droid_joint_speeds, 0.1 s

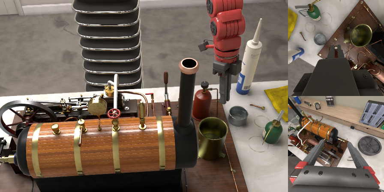R joints 64 25 -32 14 21 -33 156, 749 -205 1315, 60 50 -62, 54 -83 -16, 80. L joints 70 30 -27 -1 -2 -25 35, 663 478 1046, 21 9 -97, 77 -63 11, 9. Torso joints 841. Camera 1370 286 1782, -69 -5 -72, -5 100 -3

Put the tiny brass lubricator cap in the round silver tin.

[0.00, 0.00, 0.00, 0.00, 0.00, 0.00, 0.00, 0.00, 0.28, -0.01, -0.04, -0.14, -0.04, 0.23, -0.78, 0.91, 0.000]
